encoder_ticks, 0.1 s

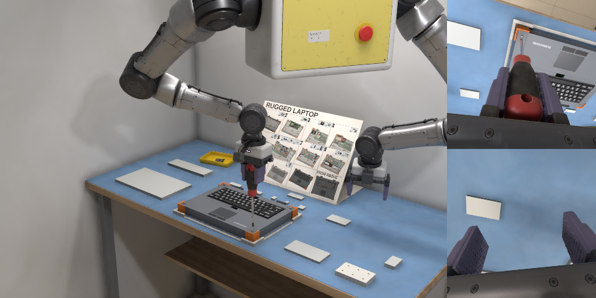R joints -31 34 -25 114 2 -69 77, 172 -282 120, 14 -11 -98, -62 -79 0, 94. L joints 56 23 -124 121 36 -74 -118, 203 79 209, 0 0 -100, 82 57 0, 31. Torso joints 654. Base. Camera -1161 608 829, 89 -29 -34, -31 -95 -1
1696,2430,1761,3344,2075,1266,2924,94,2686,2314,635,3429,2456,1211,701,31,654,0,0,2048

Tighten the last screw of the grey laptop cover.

1697,2430,1761,3343,2074,1266,2924,94,2600,2356,735,3433,2429,1149,968,22,654,0,0,2048
